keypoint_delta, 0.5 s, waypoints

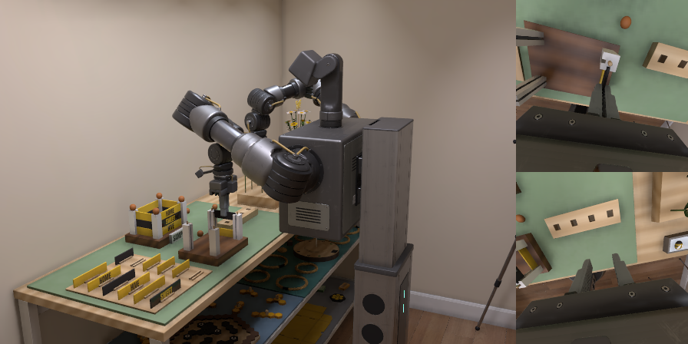R -8 537 2003, 0 100 0, 46 0 89, 37. L -124 602 1774, 0 100 0, 46 0 89, 3. Base. Camera 727, 0 25 97, 100 2 0

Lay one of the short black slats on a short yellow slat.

R500500500 L500536500497499497501499505 B500500500
